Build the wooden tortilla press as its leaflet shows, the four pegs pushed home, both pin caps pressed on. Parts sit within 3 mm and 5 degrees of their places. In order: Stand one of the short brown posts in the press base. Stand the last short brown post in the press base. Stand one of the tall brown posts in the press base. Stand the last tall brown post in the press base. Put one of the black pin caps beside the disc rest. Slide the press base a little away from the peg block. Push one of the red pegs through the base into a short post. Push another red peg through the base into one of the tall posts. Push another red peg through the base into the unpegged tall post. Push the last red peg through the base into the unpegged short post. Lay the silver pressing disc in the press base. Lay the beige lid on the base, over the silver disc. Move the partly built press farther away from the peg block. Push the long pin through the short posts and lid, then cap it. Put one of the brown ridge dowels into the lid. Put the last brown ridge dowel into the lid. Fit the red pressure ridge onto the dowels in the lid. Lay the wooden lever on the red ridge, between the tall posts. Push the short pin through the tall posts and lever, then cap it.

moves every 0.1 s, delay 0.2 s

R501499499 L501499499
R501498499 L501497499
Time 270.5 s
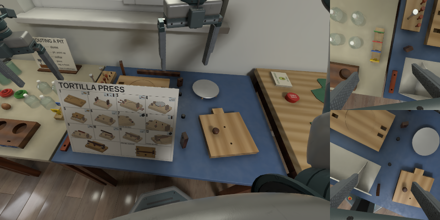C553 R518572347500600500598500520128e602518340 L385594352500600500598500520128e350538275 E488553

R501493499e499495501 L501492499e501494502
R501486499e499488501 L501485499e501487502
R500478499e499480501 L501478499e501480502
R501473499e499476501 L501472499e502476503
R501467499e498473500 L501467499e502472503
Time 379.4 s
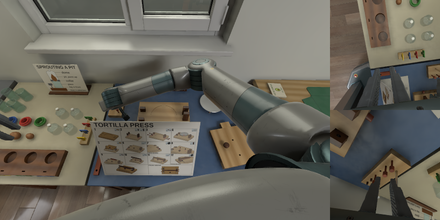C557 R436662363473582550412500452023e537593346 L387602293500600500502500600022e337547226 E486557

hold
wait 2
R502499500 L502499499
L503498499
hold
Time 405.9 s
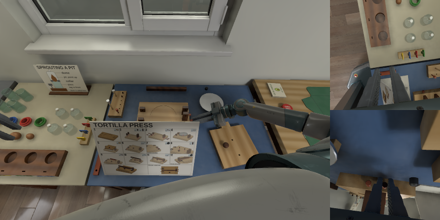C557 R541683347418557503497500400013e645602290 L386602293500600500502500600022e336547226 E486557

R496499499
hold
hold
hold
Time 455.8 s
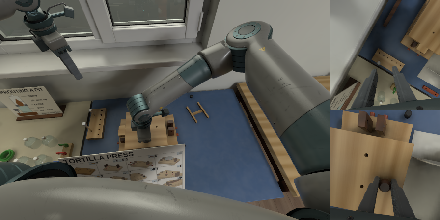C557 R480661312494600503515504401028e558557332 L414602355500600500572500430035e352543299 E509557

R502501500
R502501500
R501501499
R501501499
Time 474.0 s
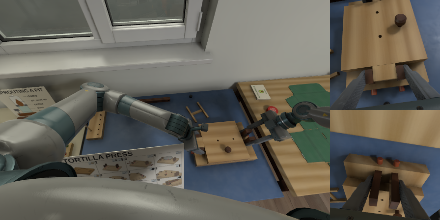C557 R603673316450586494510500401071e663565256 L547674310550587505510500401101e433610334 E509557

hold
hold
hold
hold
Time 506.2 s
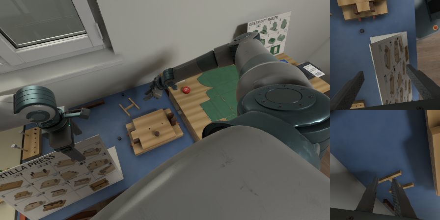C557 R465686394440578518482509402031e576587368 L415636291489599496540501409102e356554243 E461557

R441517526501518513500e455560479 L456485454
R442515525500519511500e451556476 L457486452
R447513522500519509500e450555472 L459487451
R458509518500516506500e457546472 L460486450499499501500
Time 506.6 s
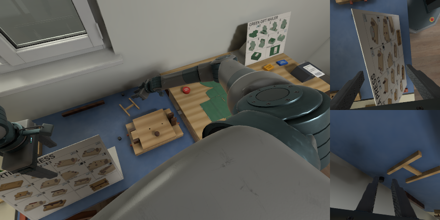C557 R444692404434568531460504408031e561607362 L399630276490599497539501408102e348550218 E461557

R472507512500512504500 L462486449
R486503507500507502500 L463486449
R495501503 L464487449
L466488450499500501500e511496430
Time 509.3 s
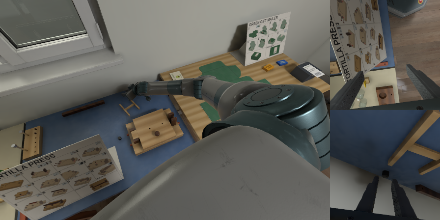C557 R430697411436564542446500416031e547620354 L371622239488599496541501409102e352547162 E461557

R487512508501500500500
R490510507
R493508505
hold
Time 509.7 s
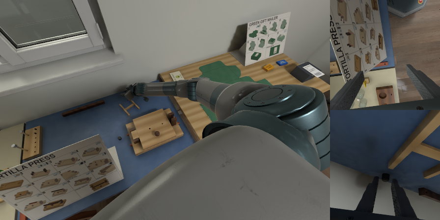C557 R426702414436564542445500416031e539621353 L371622239488599496541501409102e352547162 E461557

R499501501
R501499500
hold
hold
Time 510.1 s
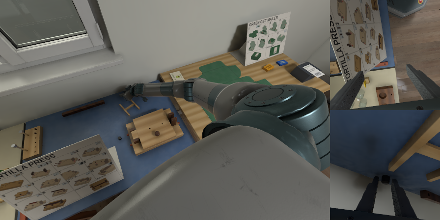C557 R425703415436564542445500416031e537621353 L371622239488599496541501409102e352547162 E461557

R501499499500500500469
hold
hold
R501499500
hold
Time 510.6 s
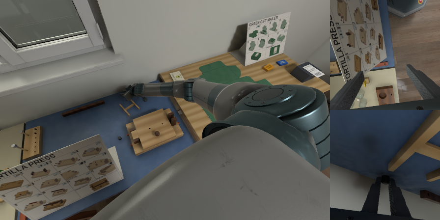C557 R425703415436564542445500416019e537621353 L371622239488599496541501409102e352547162 E461557

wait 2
R501496499
R502491499
R505484498499500500500
R510478496498500499500
R520472492496499496500
R531469488494499494500e535471523
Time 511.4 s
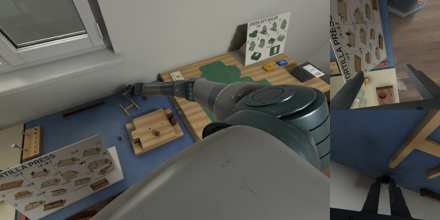C557 R426700415436564542445500416019e540619355 L371622239488599496541501409102e352547162 E461557

R542466482493498492500e543464525
R549465478491498491500e546461523
R552464475491498489500e545460520
R552464474490499489500e541460517
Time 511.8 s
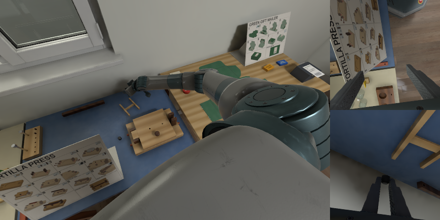C557 R437689410441571538446499416019e555609362 L371622239488599496541501409102e352547162 E461557

R551463473491499489500
R551462473491499489500
R551463472491499488500
R551462472492499488500
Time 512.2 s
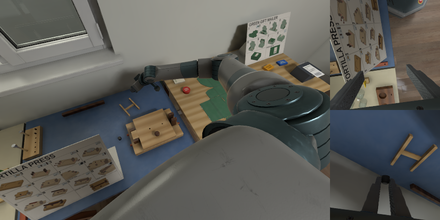C557 R454676401450582529446497416019e570596367 L371622239488599496541501409102e352547162 E461557

R550462471492499489500
R550462471492499489500
R549461471492500489500e527467501
R550461470492500488500e525468500
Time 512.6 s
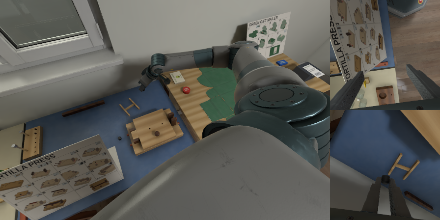C557 R472662392461590521446496416019e583584368 L371622239488599496541501409102e352547162 E461557

R550461470493500488500e525470498
R550461470493500488500e524473496
R550461470493500489500e523474494
R550461470493500489500e523474493
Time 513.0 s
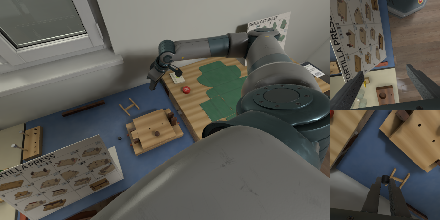C557 R489648382474595513446497416019e593573367 L371621239488599496541501409102e352547162 E461557

R550462470493500488500e522474493
R549461470494500488500e521477492
R547463471494500489500
R544465473495500490500
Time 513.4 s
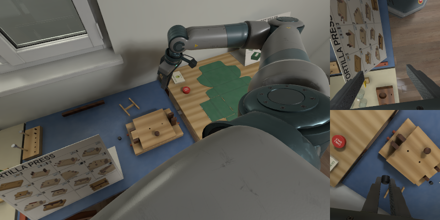C557 R506635371486599506445498416019e602564363 L371621239488599496541501409102e351547162 E461557

R535472478496500491500
R525480484497500493500
R514489491
R506495496
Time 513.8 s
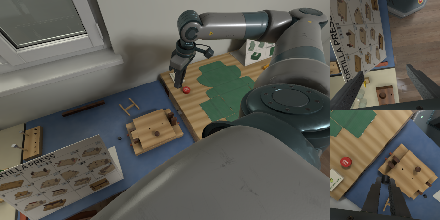C557 R521624363497600502445500416019e607559360 L371622239488599496541501409102e351547162 E461557

hold
hold
hold
B504502500
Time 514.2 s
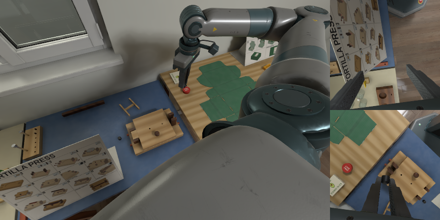C557 R523622361500600500445500416019e608558360 L371622239488599495541501409102e351547162 E461557

B514509500
B526519500
B536526499
B541528499
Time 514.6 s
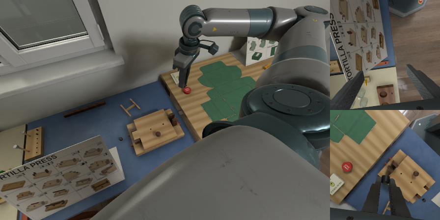C557 R522622362499600500445500416019e604558361 L369621240487599496541501409102e348547163 E461557

B539526500
B530521500
B516511500
hold
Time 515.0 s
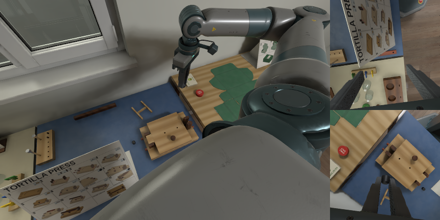C558 R524622361501600500445500416019e611558359 L372623239489599495541500409102e354547161 E461557

hold
hold
hold
hold
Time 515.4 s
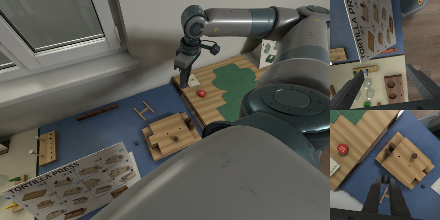C557 R523622361499600500445500416019e607558360 L370621239487599496541501409102e350547162 E461557

hold
hold
hold
hold
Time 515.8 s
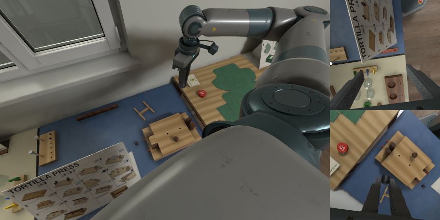C557 R523622361500600500445500416019e609558360 L371622239488599495541501409102e352547162 E461557

hold
hold
R499500499 L499501500500500500492
R496505498499501499500 L496504503499500502500
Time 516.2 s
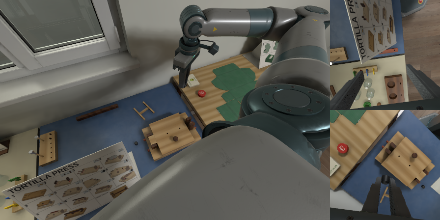C557 R523622361500600500445500416019e608558360 L370622239488599496541501409102e351547162 E461557

R491512495497503498500 L491508508498500504478
R482524493494505495500 L482515518495500507500
R474534492491507493500 L473522526493500510480
R468543490490508492500 L466529533492500513500
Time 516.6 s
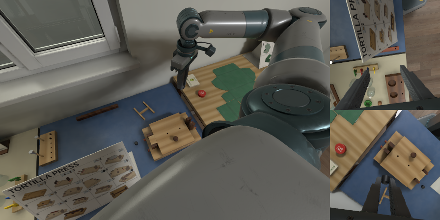C557 R520626360502600496443499418019e603561363 L367624242484598493541500409073e349548168 E461557

R465548488489510491500 L463532536492500515482
R465549486489510491500 L464533536492500516500e493513567
R466548484489510491500 L465532537492500516493
R465547483490510492500 L468532538492500517500
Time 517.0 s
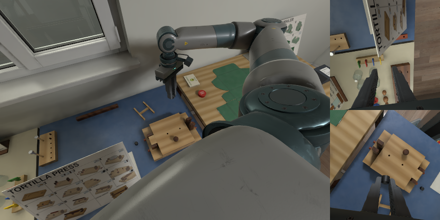C557 R508642356513597481433495426019e585573370 L355636254468593483541497409035e346552189 E461557

R464547482491510492500e447533504 L471533540492500517500
R462546480491510492500 L475534543493501517500
R462545479491510492500 L480534544493501517500
R462544478491510492500 L485534546493501518500e523529577
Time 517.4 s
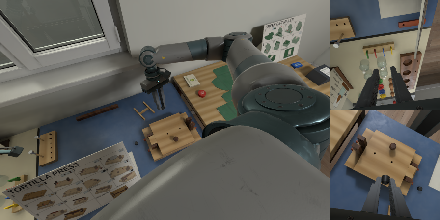C557 R495660350520592467424494435019e566585372 L344648269451583473542495409027e347559214 E461557

R463545478491511492500 L491533547493501518500
R466546479492511492500 L496533549494502518500
R470546480492511492500 L500532548494502518500
R477544483493510492500 L504530547495502518500
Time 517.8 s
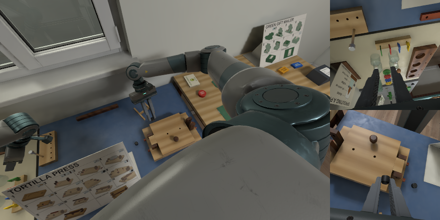C557 R482676342525585453416495447019e548598368 L340660285435568466543496410027e357570240 E461557

R485541487494509493500 L507527543496502517500
R492532492496507495500 L507520534497502514500
R497522495498505497500 L506514524498502510500
R499511498 L504506513
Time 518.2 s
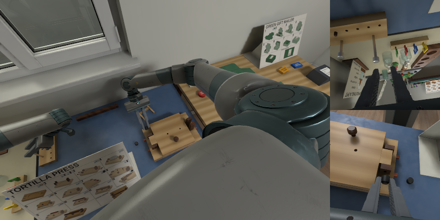C557 R475691337527578443410499457019e536607362 L341671300422551463542498409027e374584260 E461557

hold
L500500500501501501500
hold
hold
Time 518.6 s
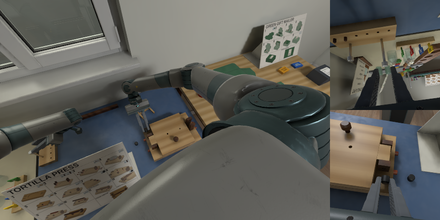C557 R475694337526577442409500459019e534609361 L342672304420547464541499409027e378587265 E461557

hold
hold
L500499498
hold
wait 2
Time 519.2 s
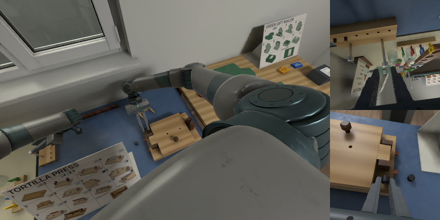C557 R475694337526577442409500459019e534609361 L342673304419547464541500409027e378587264 E461557

L498500497
L495502496
L490505493
L487507492
L484508491
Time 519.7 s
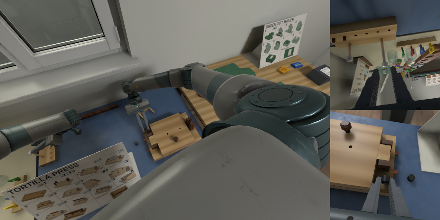C557 R475694337526577442409500459019e534609361 L340673303419547464541500409027e377587263 E461557

L484508491
L486507492
L489505493
hold
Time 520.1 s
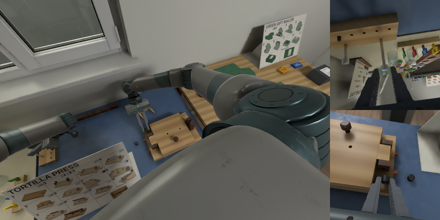C557 R475694337526577442409500459019e534609361 L335677300419547464541500409027e376589261 E461557

L498501498
hold
L501499499500500500472
hold
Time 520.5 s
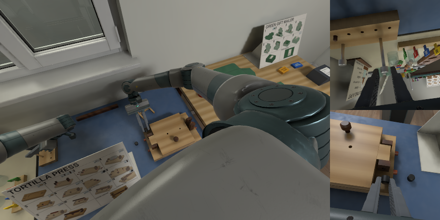C557 R475694337526577442409500459019e534609361 L333678300419547464541500409027e376590260 E461557

hold
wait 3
R500493495 L500495499
R499486491500499500500 L500489499e499492503
R498474483500498500500 L501481499
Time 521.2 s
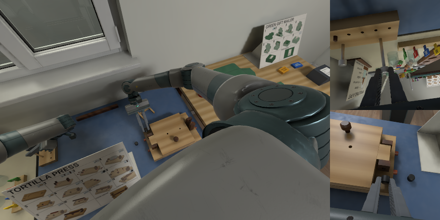C557 R475694337526577442409500459019e535609361 L333678300419547464541500409016e376589260 E461557

R498463475499496499500 L503474498501500500500
R498454467499495499500 L509469497503498500500
R499449462499494499500 L518467496506495499500
R501449461499494500500 L531467495510492498500
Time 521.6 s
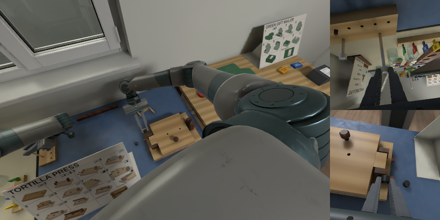C557 R474685331528577443410500456019e536606363 L334671299419547465540500409016e372583259 E461557

R502452462499494500500 L541468494514490497500e488479493
R502461470499495500500 L547469494517490496500e489470497
R501472477 L549469494518490495500e492462503
R501485487 L549470495519490495500e494457505
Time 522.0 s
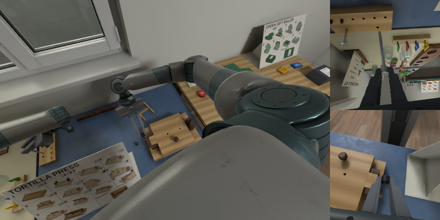C557 R474668318532577445414500450019e535601366 L345660298424554465548512413016e367575256 E461557

R501493494 L549471496519490494500e495460503
L548470495519490494500e497460503
L549469495519490494500e498463502
L549467494520489495500e500461504
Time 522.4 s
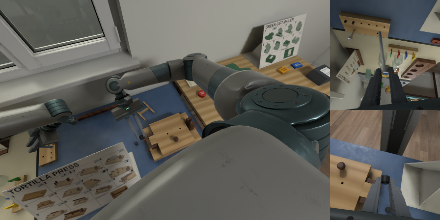C557 R474662314533577445415500448019e535601366 L362650297431567472558528424016e365560257 E461557

Re498499500 L550466493520489496500e502464504
L550463493519489497500e507459508
L550462492518489498500e510462510
L550459491518488499500e517455515
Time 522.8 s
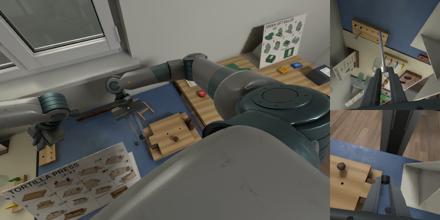C557 R474663314533577445415500448019e535601366 L379638295438576482568542440016e365546258 E461557

L549458490517488500500e519456516
L547458490516489501500e526450519
L543461491515490501500e526456517
L534468492511492501500
